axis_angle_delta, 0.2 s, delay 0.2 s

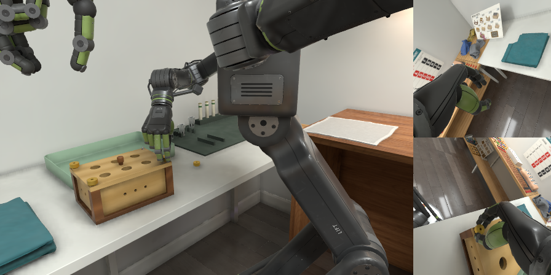R 269 27 884, 0 0 -100, -12 99 0, 17, tips 15 31 124, 24 63 125, 6 63 125, -10 41 58, -21 40 53. L 207 481 1176, 1 0 -100, -94 -33 -1, 34, tips 15 -22 124, 23 -71 125, 7 -71 125, -10 -41 66, -21 -39 60. Base. Camera -26 768 1192, 22 -92 -31, -97 -22 -3

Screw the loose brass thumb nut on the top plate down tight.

right position: -0.1 0.1 0.2; rotation: 0.01 0.01 -1.00 31.1; gripper: 0.2; thumb: 0.2 1.5 -0.5; index: -0.1 -0.8 -0.2; middle: -0.1 -0.8 -0.3; ring: -0.1 0.1 -0.2; little: 0.0 0.1 -0.1
left position: 0.0 0.0 0.0; thumb: 0.0 0.0 0.0; index: 0.0 0.0 0.0; ring: 0.0 0.0 0.0; little: 0.0 0.0 0.0
base: 0.0 0.0 0.0
